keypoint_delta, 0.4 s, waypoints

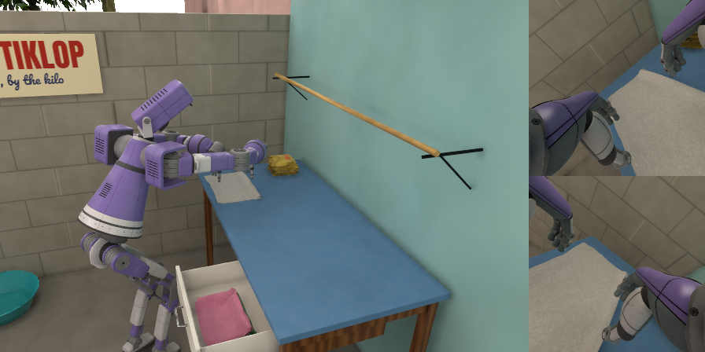R -61 912 2024, 0 100 0, -39 0 92, 60, tips 15 9 125, 21 84 126, 4 84 126, -12 85 122. L -230 911 1970, 0 100 0, 22 0 -98, 60, tips 15 -10 124, 21 -84 125, 4 -84 126, -12 -85 121. Base. Camera 1804, 1 42 91, 100 -3 0

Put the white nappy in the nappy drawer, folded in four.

R500500499502500497499499505t500500500i500500500m500500500r500500500 L500500499501500496499500505t500500500i500500500m500500500r500500500 B522518515
